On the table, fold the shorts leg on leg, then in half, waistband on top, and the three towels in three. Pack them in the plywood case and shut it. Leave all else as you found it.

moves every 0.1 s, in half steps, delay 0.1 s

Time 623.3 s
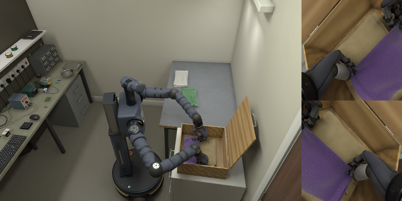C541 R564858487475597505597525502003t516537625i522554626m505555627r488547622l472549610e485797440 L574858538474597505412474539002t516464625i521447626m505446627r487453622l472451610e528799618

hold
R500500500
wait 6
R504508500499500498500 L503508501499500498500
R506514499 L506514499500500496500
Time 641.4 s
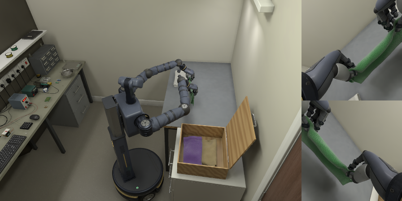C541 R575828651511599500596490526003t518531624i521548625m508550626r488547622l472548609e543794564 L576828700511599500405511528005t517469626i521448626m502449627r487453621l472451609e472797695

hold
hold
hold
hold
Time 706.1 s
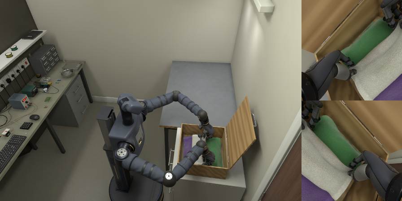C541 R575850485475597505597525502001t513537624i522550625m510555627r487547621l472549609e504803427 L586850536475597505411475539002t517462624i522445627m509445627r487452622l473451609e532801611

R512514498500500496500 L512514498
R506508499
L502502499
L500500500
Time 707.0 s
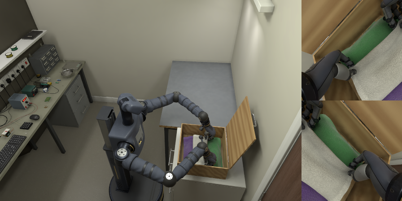C541 R577851485478597505598522502001t512538624i522552626m506556627r487552622l471553610e504804427 L588851536477597504411477539003t516462624i520443627m506444627r487448622l472447610e533802611

R504496498499500494500t502472501i499524500m499520499r500524499 L504496500498500492500t499528501m498476499r500475499l501475499
R504496500498500492500t501476501i499522499m499515499r502513499 L504496500498498492500t499525500i500482498m499482499r501486498
R503498501498500492500t500491500i499511500m499508499r501507499l502507498 L503496501499498494500t500509499i500492499m499492499r501493499l502492498
R502498499498500492500i500504500 L502496499499500494500i500497500
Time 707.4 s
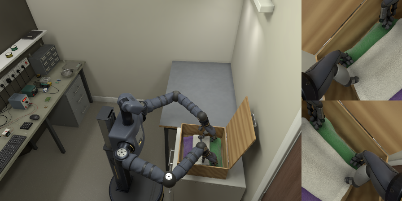C541 R578851484483599503599517501051t515512624i521580625m504578625r487579622l472580611e504803426 L589851536483599503409483539054t515488624i521420625m504419625r487421622l472419610e532801612

R504498498498500492500t500501500m500502500 L504496498498500492500t500499500
R504498498499500494500r500501500 L504498498498500492500t500499500
R504498498499500494500 L504498498498500492500
R504498500498500492500 L504498500498500492500
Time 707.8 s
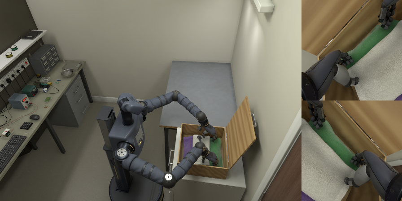C541 R579850484488599502599511501054t515512624i521581626m504581625r487581622l473584609e503803425 L590850535489599502409489539054t515488624i521419625m504418625r487419622l473416609e531801614

R503498501498500492500 L503498501498500492500
R500498500 L500498500
hold
hold
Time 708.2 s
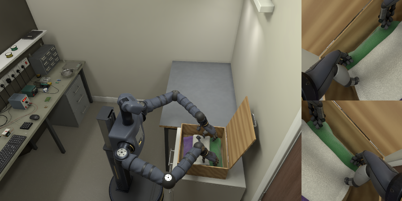C541 R580850484493600501600507501054t515513624i521581626m504581625r487581622l473584609e503803424 L590850535493600501408493539054t515488624i521419625m504418625r487419622l473416609e531802615

hold
hold
R500498500
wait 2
R500500500
hold
R500498500t500503500i500497500m500497500r500497500l500497500 L500498500t500499500r500501500l500502500
R500486500499500498500t500507500m500498500l500496500 L500486500502500499500i500501500m500501500l500501500
R500470500t500502500m500498500l500498500 L500470500
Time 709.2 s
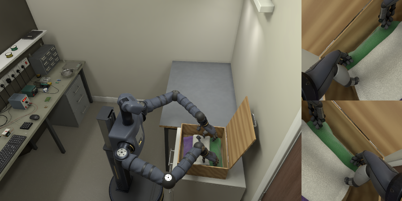C541 R580850484493600501600507501051t515514624i521580626m504580625r487580622l473582609e503803424 L590850535493600501408493539054t515488624i521419625m504418625r487419622l473417609e531801615

R497452499498500496500t500508499i500495499m500497499l500499500 L499450498501500497500
R496438500498500496500t500499500i500499500m500499500 L497438499500500496500
R493430499500500496500 L490432503499500494500
R490430499500500496500e492462489 L483430507499498494500
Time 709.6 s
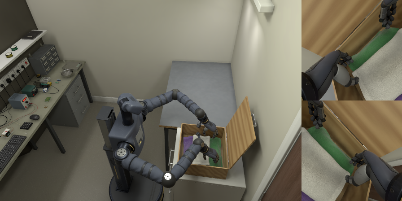C541 R580837484496600500600504501045t515518624i521577626m504578625r487579622l473580609e503797423 L590837535496600501408496539053t515487624i521420625m504419625r487420622l473417609e530797615

R485432494499500494500 L475432509499498494500
R484434491502500495500 L471434509497498495500
R482438483506500494500 L468438513498498496500e485472522
R482442476510500493500 L466440512498496496500
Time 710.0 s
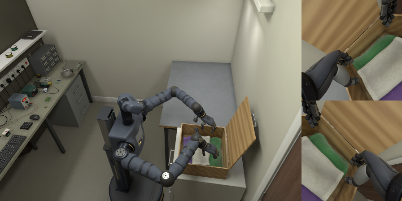C541 R576822482500600502600500501047t515516624i521578626m504578625r487579622l473580609e500790420 L584823538500600500407501538053t515487624i521420625m504419625r487420622l473417609e528791619

R481444465514500492500 L462444514497494495500
R477446458514498492500 L458446514497494495500
R479458461513498495500 L461458512500496496500
R484470470510500497500 L469470510501496497500
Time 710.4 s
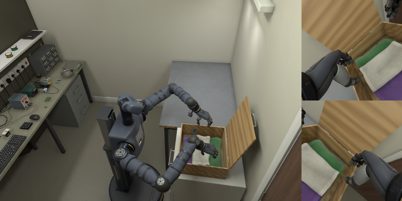C541 R572811474506599512600494501047t515516624i521578626m504578625r487579622l473580609e493789411 L576811540505600498406505534053t515487624i521420625m504419625r487420622l473417609e525787623

R493484483505500497500 L485486506500498500500
R499496494502500499500 L496494502
hold
L500500500
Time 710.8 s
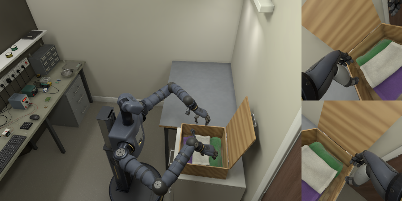C541 R571809472507599514600493501047t515516624i521578626m504578625r487579622l473580609e491790408 L574809541505600498406505533053t515487624i521420625m504419625r487420622l473417609e524786624

R499498498
R498490483506500499500e485498485 L491494500
R495482466513500495500e470504471 L483484502499498498500
R492470443523498492500e454514457 L471472502
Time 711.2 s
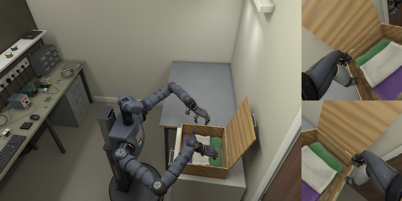C541 R571807469508598519600491501047t515516624i521578626m504578625r487579622l473580609e488790406 L572808542505600498406506532053t515487624i521420625m504419625r487420622l473417609e523785624

R490464428529498491500 L462466502500496496500
R493462424534498491500 L461462503500496496500
R499464430534498491500 L462464505498496496500
R506468440533498489500 L463464504499496498500
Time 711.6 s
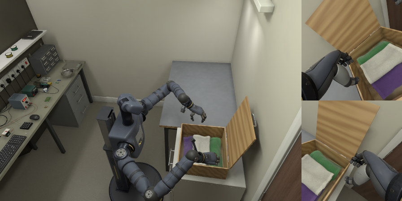C541 R570800456513591538599486500047t515516624i521578626m504578625r487579622l473580609e479794398 L565801542508600498405508530053t515487624i521420625m504419625r487420622l473417609e522783625

R513472449533498489500 L465464503499496498500
R522476461533502494500 L468464499499496498500
R527480470531506499500 L469466497e497474495
R531482478531510503500 L470466498500496500500
